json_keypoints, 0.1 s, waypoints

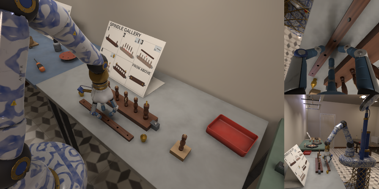R 415 151 35, 0 0 -100, 99 10 0, 39, tips 0 -28 145, 24 14 145, -24 13 145. Base. Camera 128 -358 616, 55 54 -64, 72 -70 3
{"arm": {"points": [415.4, 151.3, 155.3, 386.2, 147.7, 35.2, 444.8, 153.8, 35.3], "thumb": [0.0, -28.1, 145.5], "index": [23.6, 13.6, 145.1], "middle": [-23.5, 13.2, 145.4]}, "base": [0.0, 0.0, 0.000]}

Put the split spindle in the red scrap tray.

{"arm": {"points": [414.8, 151.8, 182.1, 390.9, 148.3, 62.2, 438.3, 153.0, 62.1], "thumb": [0.0, -23.7, 143.8], "index": [18.7, 10.2, 143.1], "middle": [-17.7, 10.0, 143.4]}, "base": [0.0, -0.3, 0.000]}
